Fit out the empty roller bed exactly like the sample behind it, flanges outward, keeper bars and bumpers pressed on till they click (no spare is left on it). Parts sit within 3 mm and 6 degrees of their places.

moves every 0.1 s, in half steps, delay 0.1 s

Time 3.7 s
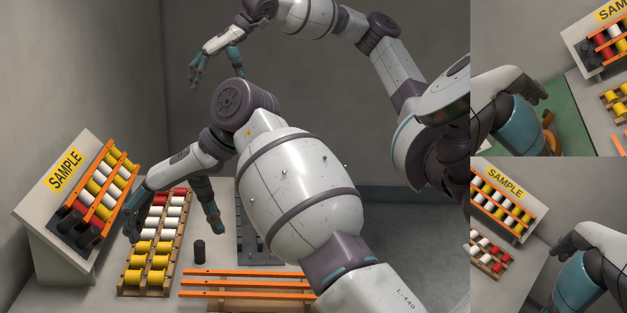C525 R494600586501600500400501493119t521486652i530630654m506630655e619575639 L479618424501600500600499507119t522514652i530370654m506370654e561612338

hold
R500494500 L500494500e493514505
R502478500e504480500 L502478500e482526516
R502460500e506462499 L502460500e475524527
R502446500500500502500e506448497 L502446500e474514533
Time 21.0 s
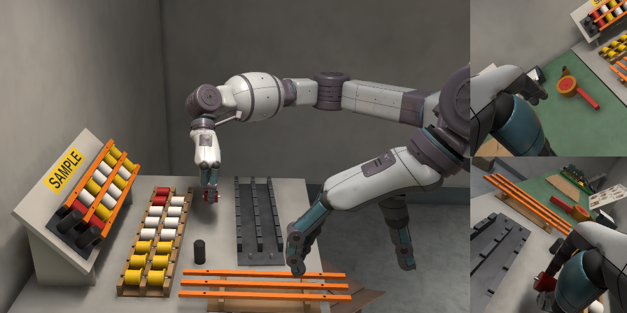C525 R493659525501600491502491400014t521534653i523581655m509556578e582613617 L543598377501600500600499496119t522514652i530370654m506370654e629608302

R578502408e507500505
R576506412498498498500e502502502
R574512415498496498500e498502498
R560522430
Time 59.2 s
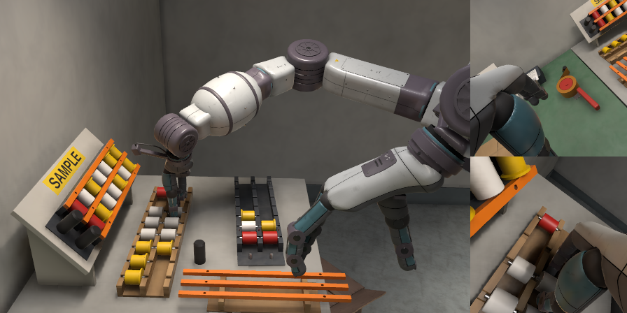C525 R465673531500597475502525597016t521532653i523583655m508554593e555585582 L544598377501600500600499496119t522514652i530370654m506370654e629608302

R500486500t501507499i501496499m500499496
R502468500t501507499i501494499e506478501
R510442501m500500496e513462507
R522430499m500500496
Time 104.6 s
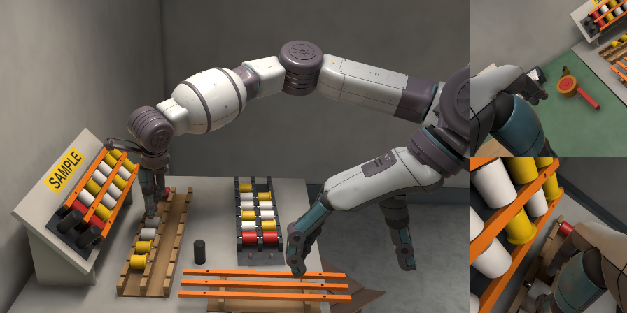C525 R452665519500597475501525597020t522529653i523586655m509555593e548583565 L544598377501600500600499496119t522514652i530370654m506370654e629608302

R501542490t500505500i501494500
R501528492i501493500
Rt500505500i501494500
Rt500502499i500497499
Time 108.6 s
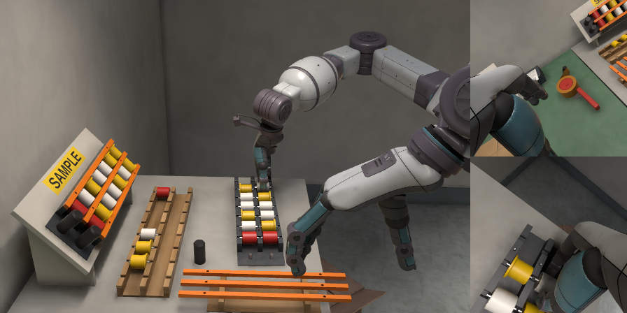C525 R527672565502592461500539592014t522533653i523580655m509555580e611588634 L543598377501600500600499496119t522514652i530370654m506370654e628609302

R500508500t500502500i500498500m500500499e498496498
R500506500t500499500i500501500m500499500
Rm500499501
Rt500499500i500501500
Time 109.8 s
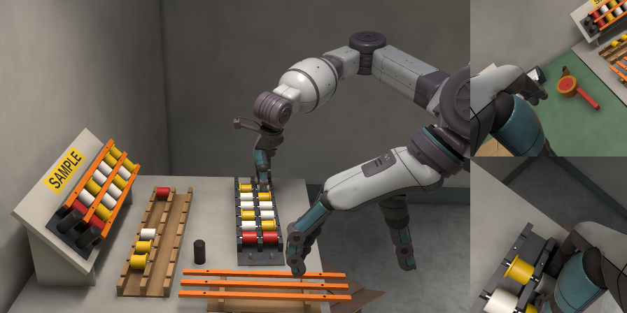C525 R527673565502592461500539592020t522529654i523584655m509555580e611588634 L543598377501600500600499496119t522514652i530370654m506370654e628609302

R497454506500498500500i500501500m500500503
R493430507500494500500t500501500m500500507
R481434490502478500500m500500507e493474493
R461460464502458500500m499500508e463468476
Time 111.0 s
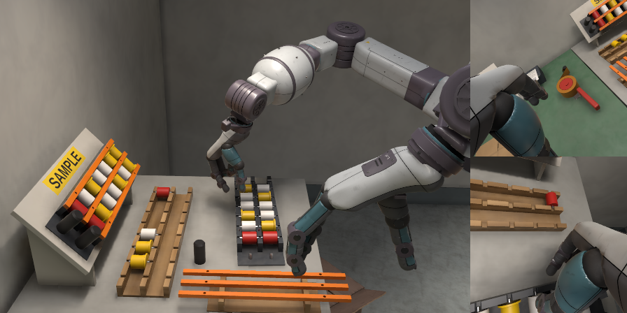C525 R501659536532593484420535548020t521530654i523586655m509554593e585577615 L543598377501600500600499496119t522514652i530370654m506370654e628609302

R438502419499428506500e444506450
R438500419499428506500e446510450
R438500419497428504500e445512446
R440502419497428504500
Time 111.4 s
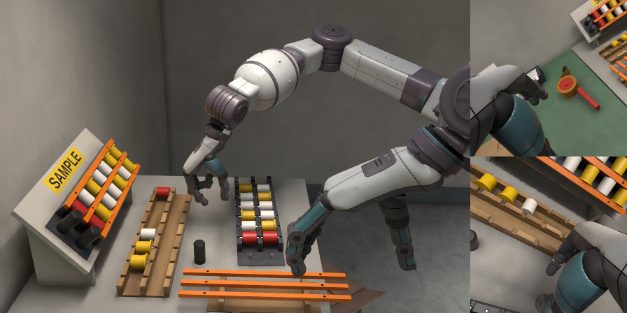C525 R490659522534594499406534508020t521530654i523586655m509554593e576578607 L544598377501600500600499496119t522514652i530370654m506370654e628609302

R440502419497428506500
R440502419497426506500
R442500418497426504500e445526432
R442502420496428502500
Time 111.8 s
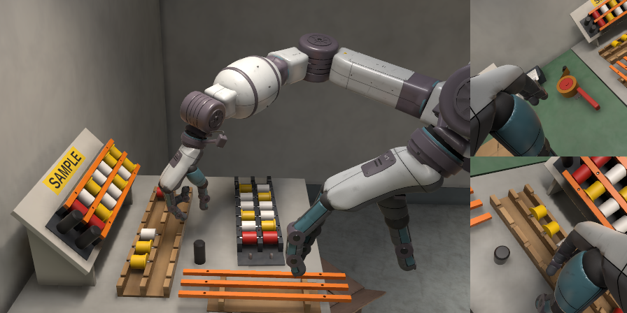C525 R477659507528595514414532459020t521530654i523586655m509554593e564583595 L543598377501600500600499496119t522514652i530370654m506370654e628609302

R440500421497428504500
R442504422494428503500
R442502422494428503500e446542402
R442502422496428502500e448538387
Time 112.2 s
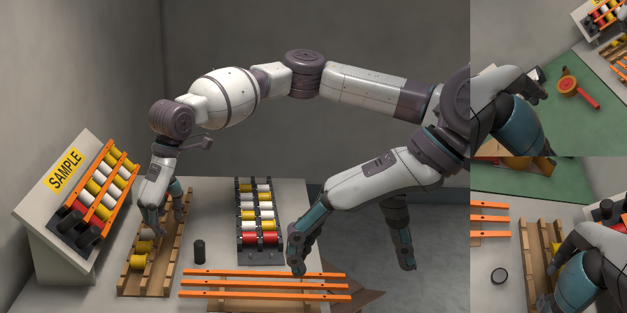C525 R465659491517596523445529421020t521530654i523586655m509554593e552590578 L543598377501600500600499496119t522514652i530370654m506370654e629608302

R443506424496430502500e453536377
R447516428496432502500
R457520443498446502500
R473518463500466502500
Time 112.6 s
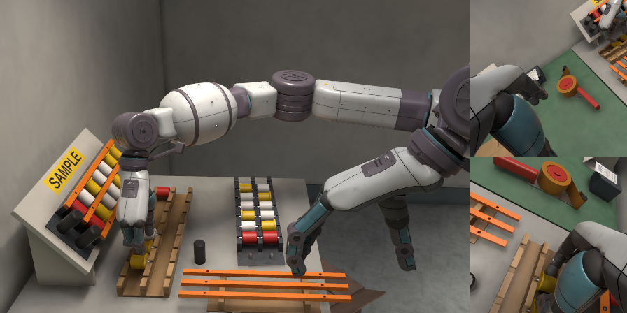C525 R452662475503597525492525404020t521530654i523586655m509554593e541600548 L543598377501600500600499496119t522514652i530370654m506370654e628609302

R488510485500484502500
hold
hold
R500500500
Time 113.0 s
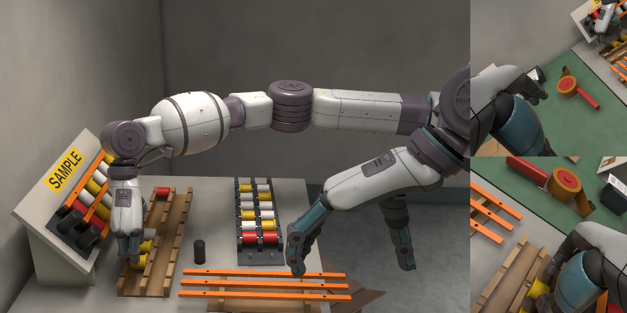C525 R450663473501597525499525403020t521530654i523586655m509554593e540602543 L544598377501600500600499496119t522514652i530370654m506370654e628609302

hold
hold
R500508500
R500516502500498500500
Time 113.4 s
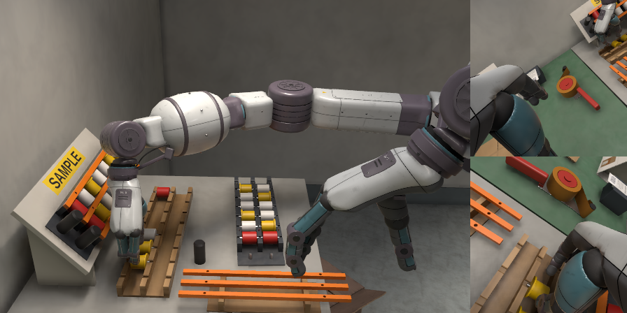C525 R450663473501597525499525403020t521530654i523586655m509554593e540602543 L543598377501600500600499496119t522514652i530370654m506370654e628609302

R499534506
R499546508t500503500i500499500
R499544510t500506500i500496500
R499526506t500506500
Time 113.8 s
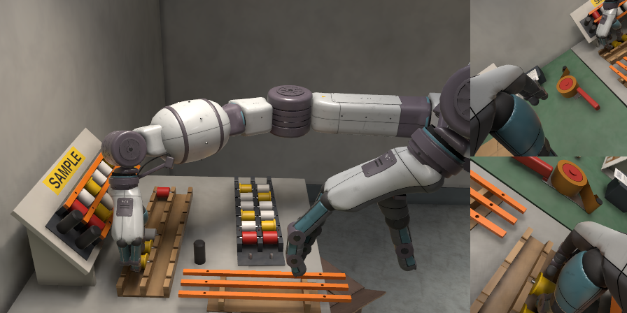C525 R450672474501597525500525403017t521532654i523585655m509554593e540607544 L543598377501600500600499496119t522514652i530370654m506370654e628609302

R500510504t500505500i500496500e500498504
Rt500502500i500499500
Rt501505498i501496499m500500498
Rt501507498i501493498m500499496
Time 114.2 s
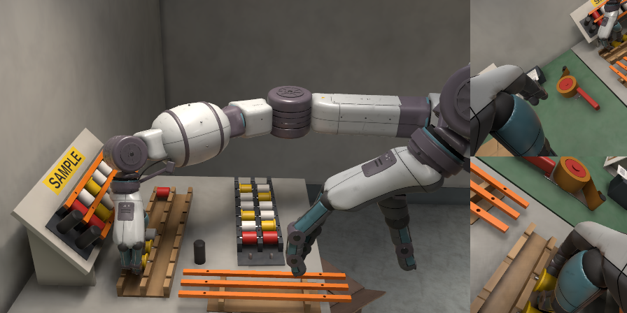C525 R450673475501597525500525403014t521534654i523584655m509554593e540606544 L544598377501600500600499496119t522514652i530370654m506370654e628609302

R500500500
R500486500t501507499i501493499m500500496
R500468500m500500496
R502444504500506500500m500500496
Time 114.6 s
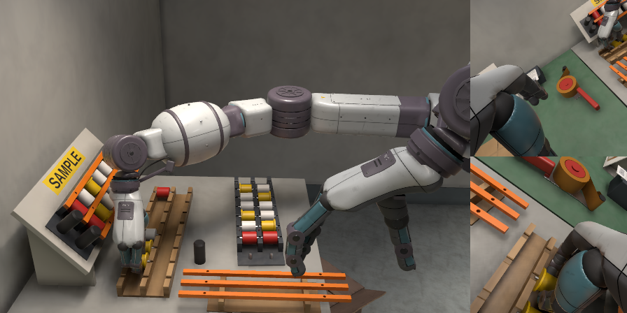C525 R450670475501597525500525403013t522535653i523583655m509554587e540605545 L543598377501600500600499496119t522514652i530370654m506370654e628609302

R508430513500512500500t500507498m500500496
R520444536502530500500e516454569
R531470559502550500500m500500496
R541492576502564500500
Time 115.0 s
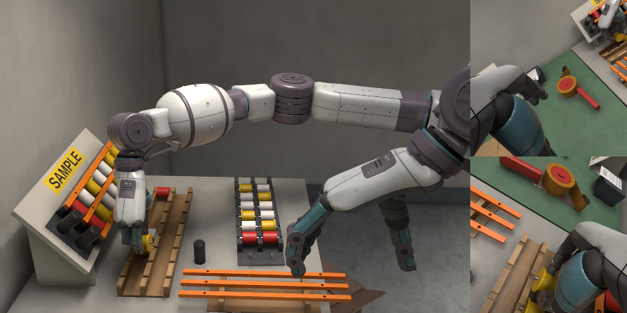C525 R454660481506596526480527406012t521536653i523583655m509554583e543597557 L543598377501600500600499496119t522514652i530370654m506370654e629608302

R546498581502568498500m500501497
R546500583502570498500e550462613
R546498583502572498500e551458603
R548500583502572498500t501507499m500501498e553458590
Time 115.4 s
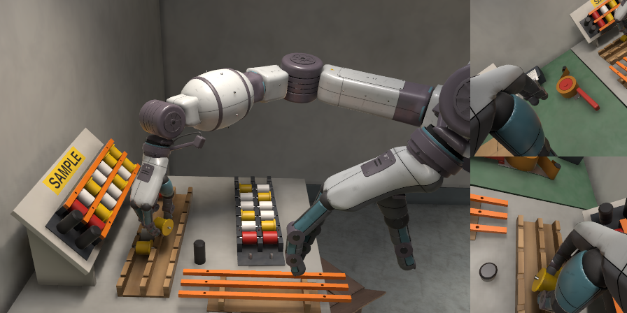C525 R464659498518596522438529427013t521536653i523583655m509555580e553590580 L543598377501600500600499496119t522514652i530370654m506370654e629608302

R548500583500572496500e554462582 Le500498500
R546500585500572496500
R546498585502572496500
R548500585502570496500e554476564
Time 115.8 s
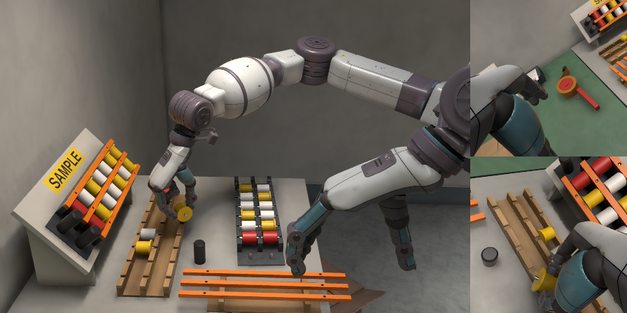C525 R474659514529595510411531467013t521536653i523583655m509556578e565583596 L543598377501600500600499496119t522514652i530370654m506370654e629608302

R548498585502570496500e556474560
R548498585502572496500e553478554
R548500585502572496500e553486552
R550500585499572494500e552492550
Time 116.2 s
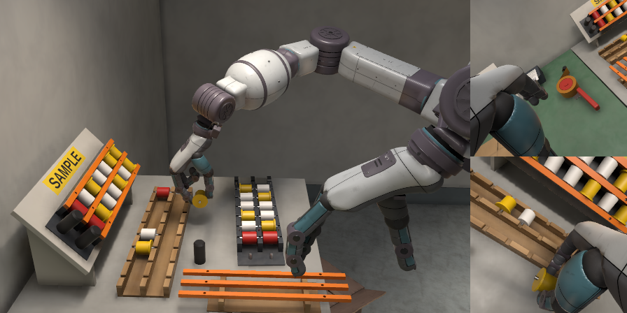C525 R484659529532595497406532509013t521536653i523583655m509556578e574580606 L543598377501600500600499496119t522514652i530370654m506370654e629608302

R551500587499570494500e554492548
R551500587499570494500e554496546
R550500585500572496500e553496542
R550500585500572496500
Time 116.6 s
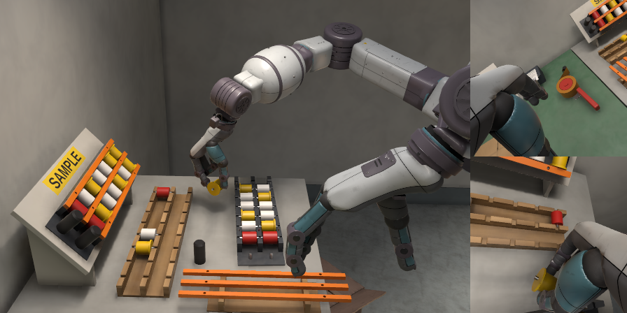C525 R495659548527594477426535558013t521536653i523583655m509556578e589578619 L543598377501600500600499496119t522514652i530370654m506370654e629608302

R553498586499572494500
R553500586499570494500
R552502584497570494500
R552510580498568496500e555534540
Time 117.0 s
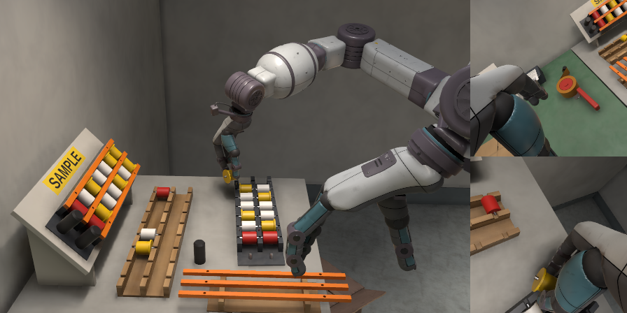C525 R506659564514593465464538585013t521536653i523583655m509556578e601582628 L543598377501600500600499496119t522514652i530370654m506370654e629608302

R547518573498562496500 Le498502500
R534526552500544496500
R520526530500526496500
R505516511502510498500
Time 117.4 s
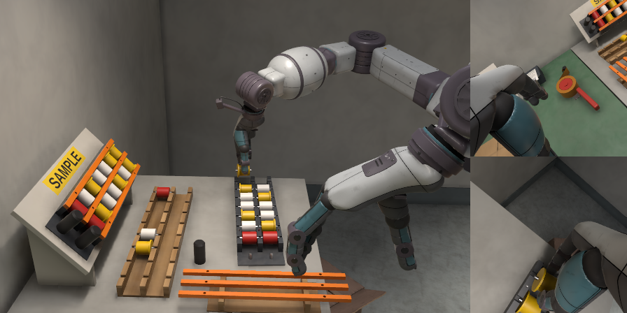C525 R513663575502592461495539592013t521536653i523583655m509556578e610587633 L544598378501600500600499496119t522514652i530370654m506370654e629608302

Rt502507498
R500500500
hold
hold
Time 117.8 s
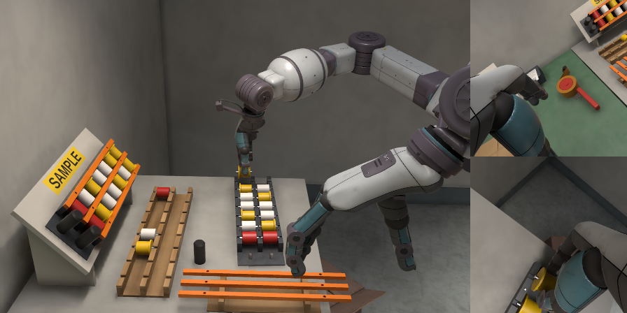C525 R513664576502592461496539592013t522536653i523583655m509556578e610588633 L543598377501600500600499496119t522514652i530370654m506370654e629608302

R502504502500506498500
R504506502498510496500
R504508502
R502510500500502498500
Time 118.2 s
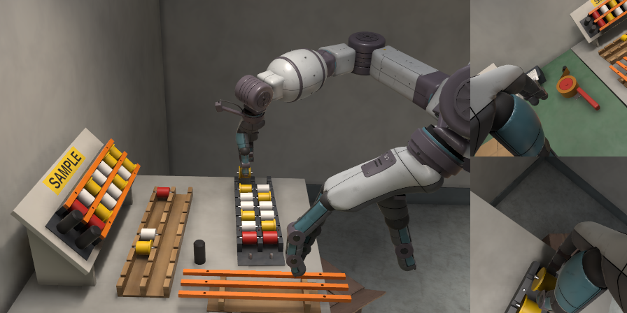C525 R514665576502592460500540592013t522536653i523583655m509556578e610588633 L543598377501600500600499496119t522514652i530370654m506370654e629608302

R500516500
R500522500
R500528500
R500528500
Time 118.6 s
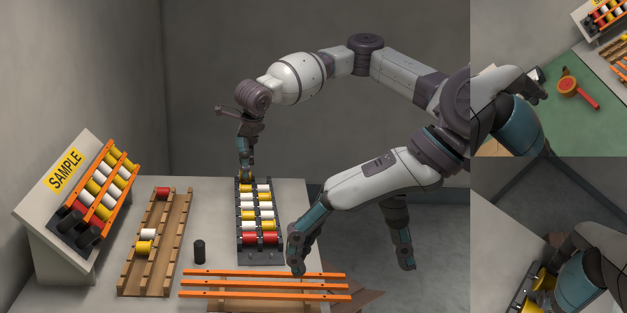C525 R514669576502592461501539592013t522536653i523583655m509556578e609590633 L543598377501600500600499496119t522514652i530370654m506370654e629608302

R498522500
R498512500t500505499i500494498
R500508500t500502500i500498500
Rt501500500i500501500
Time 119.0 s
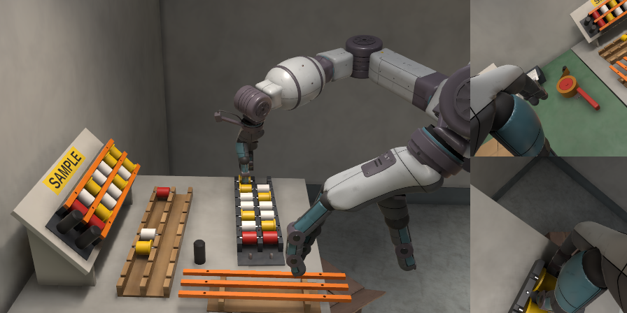C525 R514673576502592461501539592014t522535653i523583655m509556578e608591633 L543598377501600500600499496119t522514652i530370654m506370654e629608302

Rt501500500
R500502500t500499500i500501500
Ri500501500
Rt500497500i500503500
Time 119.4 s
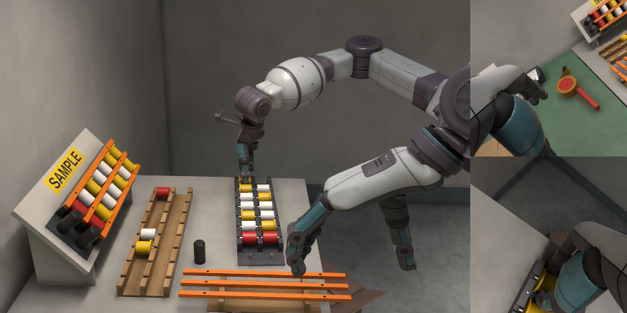C525 R514673576502592461500539592016t522533653i523584655m509556578e608591633 L543598377501600500600499496119t522514652i530370654m506370654e629608302

Ri500504500
Ri499505500
hold
R500498502
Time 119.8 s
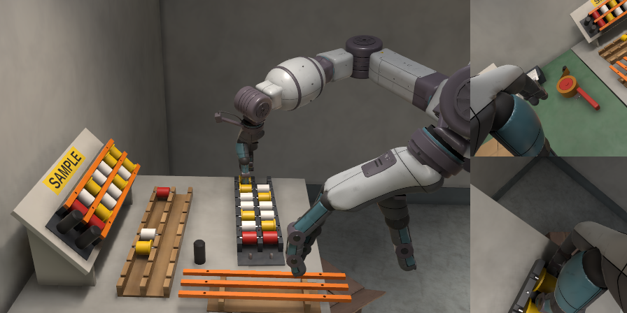C525 R514673576502592461500539592019t522531653i523586654m509556578e608591633 L543598377501600500600499496119t522514652i530370654m506370654e629608302

R500488504i500504501e502492500
R499470506e506488501
R497444506500496500500i500499500m500499504e506480499
R492430503500488500500t500499500i500497500m500499507e506480499
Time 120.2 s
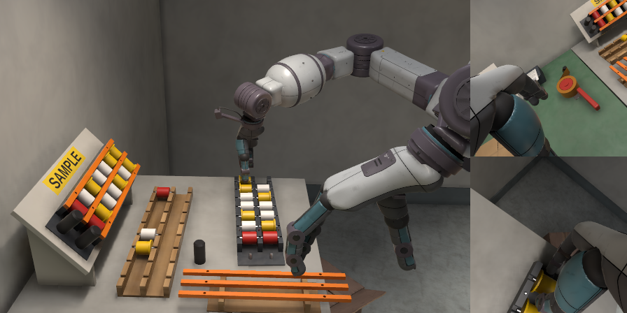C525 R514667577502592461500539592021t522531653i523590655m509555579e609589633 L543598377501600500600499496119t522514652i530370654m506370654e629608302

R475442479500470500500m500501509e487476490
R462470454502452500500i500498500m500500508e461480476
R450492434504436502500m500500503e446482468
R445498426504430503500m500500503e444488466
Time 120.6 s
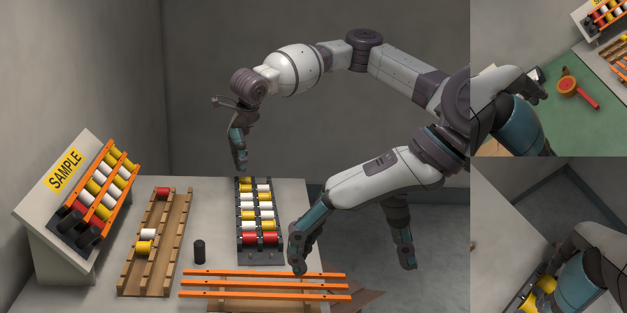C525 R507659570514592464472538588020t522530653i523587655m509555589e603584629 L544598377501600500600499496119t522514652i530370654m506370654e628609302

R446500422502428504500m500500503e443490465
R448500422500428504500e445490462
R448500422500428504500m500500502e447494462
R448502420501428506500m500500502e449496462
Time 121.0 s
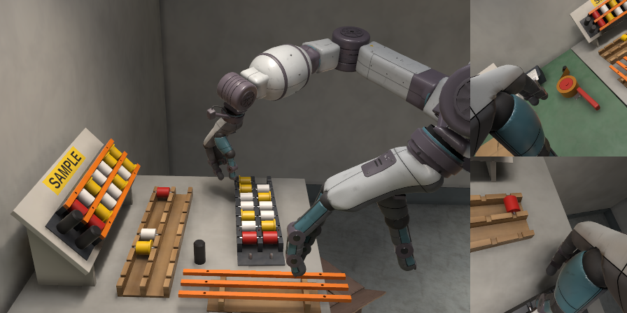C525 R497659555528593477432537563020t522530653i523587655m509555592e591582621 L544598377501600500600499496119t522514652i530370654m506370654e628609302

R446500420501428506500e449498460
R448498420499428506500e449502458
R450500419499428506500e451506458
R450502421499428506500e451514458
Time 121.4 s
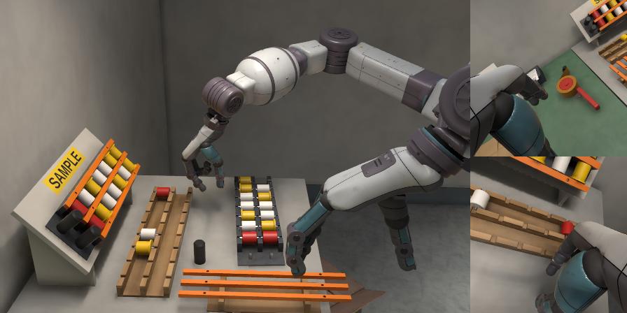C525 R486659539534594494408534521020t522530653i523587655m509555593e580582612 L543598377501600500600499496119t522514652i530370654m506370654e628609302

R450500421497428506500e450516456
R450500419497428504500e450518452
R450500421497428504500e449520448
R452502421497428504500e449524444
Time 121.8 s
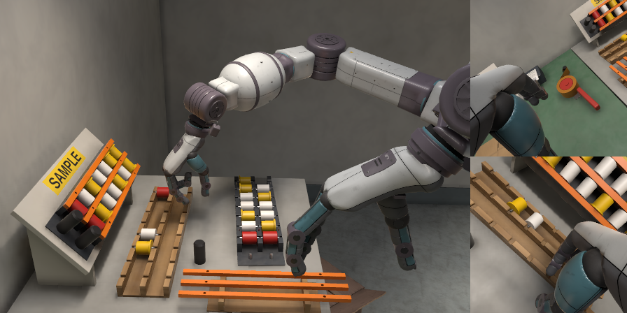C525 R476659524531595510410532472020t522530653i523587655m509555593e569585602 L544598377501600500600499496119t522514652i530370654m506370654e629608302

R452502421497428504500e448524438
R452502421497428504500e446528434
R452500423497428504500e447532426
R452500423497428504500e448536420
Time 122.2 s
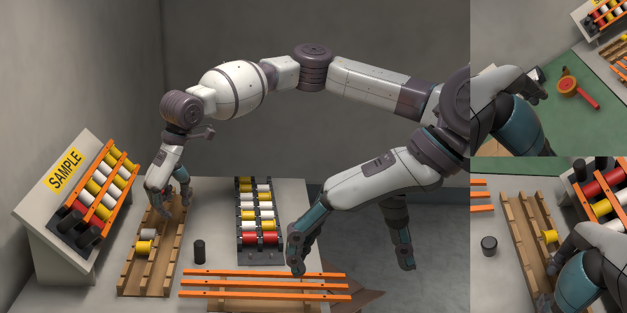C525 R467659510522595520430530435020t522530653i523587655m509555593e560589591 L543598377501600500600499496119t522514652i530370654m506370654e628609302

R453500425496428502500e447540408
R455502425496428500500e449536397
R455510427496430500500e452532387
R460518434496436502500
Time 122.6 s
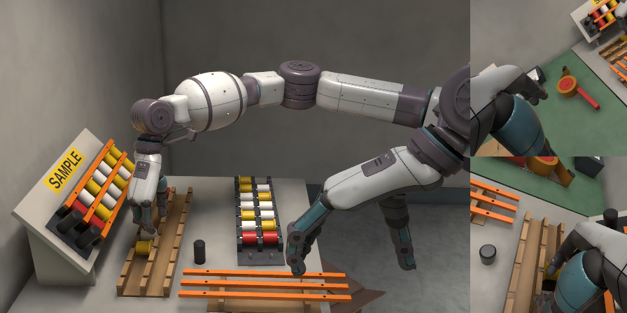C525 R457659495509596525471526408020t522530653i523587655m509555593e549596573 L543598377501600500600499496119t522514652i530370654m506370654e628609302

R470520453498454502500
R483516474500474502500
R493508489500488500500
hold
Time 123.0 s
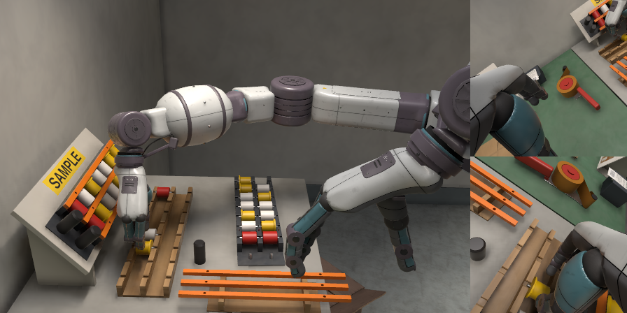C525 R451663486501597525499525403020t522530653i523587655m509555593e542602554 L543598377501600500600499496119t522514652i530370654m506370654e628608302

hold
hold
R500508502502502502500
R501516506502502504500
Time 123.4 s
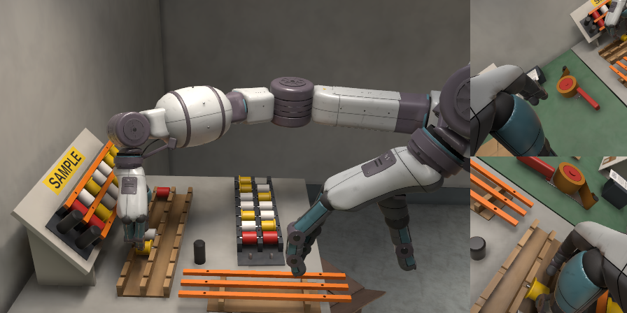C525 R451664486501597525499525403020t522530653i523587655m509555593e542602554 L543598377501600500600499496119t522514652i530370654m506370654e629608302

R501534510
R500544514t500502500i500496500
R499542510t500505500i501493500e503516508
R499526506i501493500
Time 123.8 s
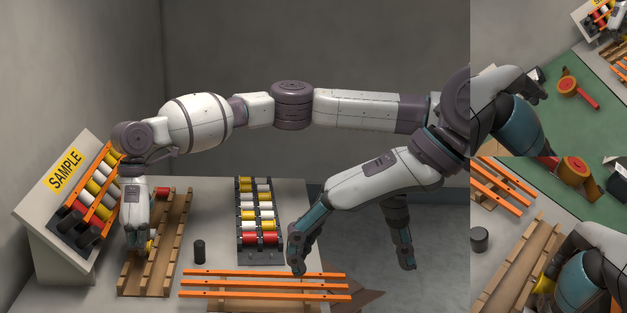C525 R451670488500597526499526403018t522531653i523585655m509555593e543605556 L544598377501600500600499496119t522514652i530370654m506370654e629608302

R500510502t499505500i500496500
Rt500501500i500496499
Rt500505499i501493498m500500498
R500502502t501507498i502491498m500499496
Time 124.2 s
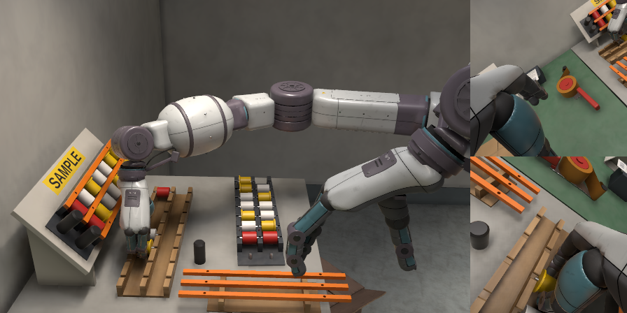C525 R451672489500597526498526403014t521533654i523582655m509555593e543606556 L544598377501600500600499496119t522514652i530370654m506370654e628609302

Ri501491498
Rm500500496
R500494500m500500496
R500480500m500500496
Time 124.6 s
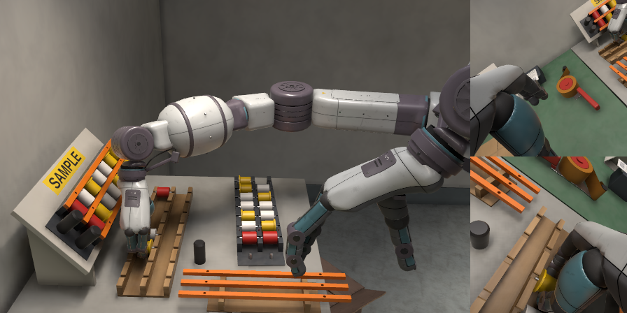C525 R451672489500597526498526403013t522534653i523581655m509554587e543606556 L543598377501600500600499496119t522514652i530370654m506370654e628609302

R502458504m500500496
R507434507
R519434524496500500500m500500496e513464541
R540456548492498501500
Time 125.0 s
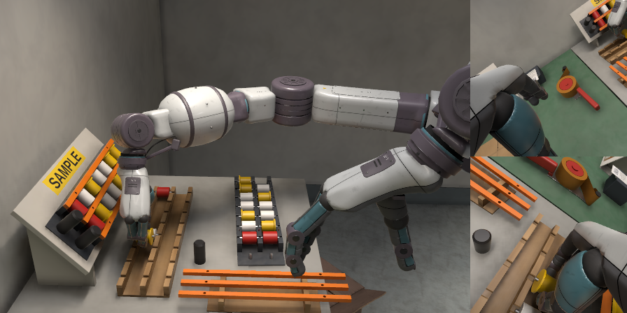C525 R452661490500597525498525403014t521533653i523581655m509554583e544601560 L543598377501600500600499496119t522514652i530370654m506370654e629608302

R557482572488498499500m500500496
R569498584486498498500
R571502588486498498500m500501498e561518626
R573502588486498498500e569514621
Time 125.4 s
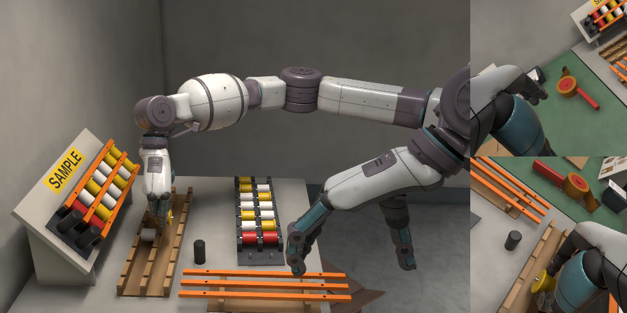C525 R465659506498599517500517401014t521533653i523581655m509555579e555602584 L543598378501600500600499496119t522514652i530370654m506370654e629608302

R575502588486498498500e572516612
R575498588484500498500e577518606
R575502590484500498500e580520599
R573502592486498498500e586520592
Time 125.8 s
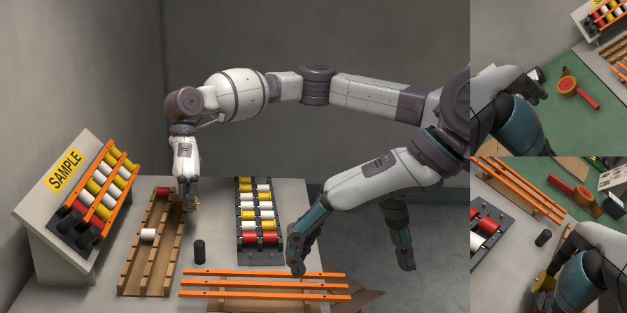C525 R478659520498600508500508400014t521533653i523581655m509555579e566604601 L543598377501600500600499496119t522514652i530370654m506370654e629608302

R573504590486498498500e582520583
R573500588486498498500e588518578 Le498498502
R575502588485498496500e591518572
R573500590486498498500e592514565
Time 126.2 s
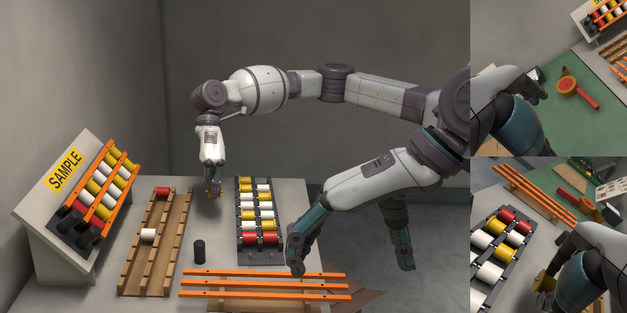C525 R495659540498600497502497400014t521533653i523581655m509555579e589609623 L543598377501600500600499496119t522514652i530370654m506370654e629608302

R573504590486498498500e592510559
R573504590486498498500e595510555
R573504590485498496500e595508549
R573500590486498498500e594506543
